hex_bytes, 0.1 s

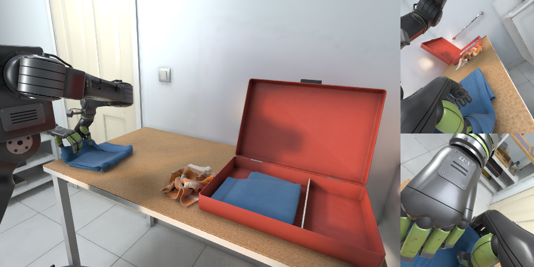R -554 452 1093, 26 96 -7, -87 27 42, 30, tips 15 25 124, 21 69 125, 4 70 126, -12 69 121, -28 70 109. L -577 455 993, 39 92 -10, -89 40 21, 29, tips 15 -25 124, 21 -69 125, 4 -69 125, -12 -66 121, -28 -67 109. Base. Camera 501, 1 33 95, 100 -4 0

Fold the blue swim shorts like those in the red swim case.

800800800800800800AD4800800800800800800800800800800800800800800800800800800800800800ACC800800800800800800800800800800800800800800800800800800
